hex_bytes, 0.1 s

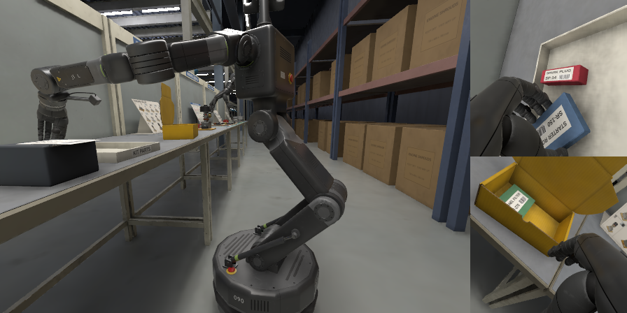R -91 -44 1383, 0 100 0, -100 0 -7, 96, tips 15 -10 124, 21 102 126, 4 104 125, -13 104 122, -27 102 103. L -587 81 687, -22 97 -14, 53 0 -85, 54, tips 15 -13 125, 21 -83 125, 4 -83 126, -12 -76 121, -27 -79 109. Base. Camera 938, 0 18 98, 100 2 0

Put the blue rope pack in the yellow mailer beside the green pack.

8008008008008008000138008008008008008008008008008008008008008008007C47F972A80080080096B800800800800800800800800800800800800800800800800800800
